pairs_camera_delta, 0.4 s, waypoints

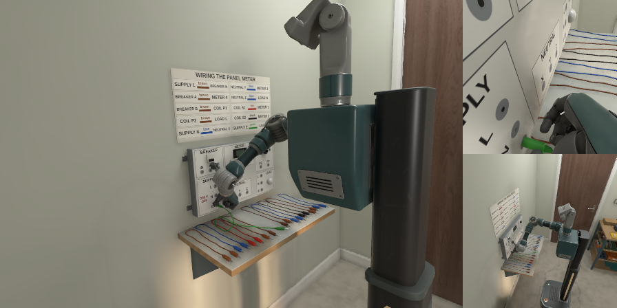R -51 235 1071, -49 73 48, 73 4 68, 12, tips 18 27 107, 18 66 108, 6 44 74, -10 40 67, -21 39 59. Base. Camera 474, -6 -99 -15

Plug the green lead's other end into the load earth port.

position x=+46 y=-25 z=-44 rotation rx=-7.7 ry=+23.9 rz=+2.9 grip=-1 thumb thumb_x=+0 thumb_y=+0 thumb_z=-1 index index_x=+0 index_y=+0 index_z=+0 middle middle_x=+0 middle_y=+0 middle_z=+0 ring ring_x=+0 ring_y=+0 ring_z=+0 little little_x=+0 little_y=+0 little_z=+0 | base forward=+0 left=+0 turn_left=+0.0
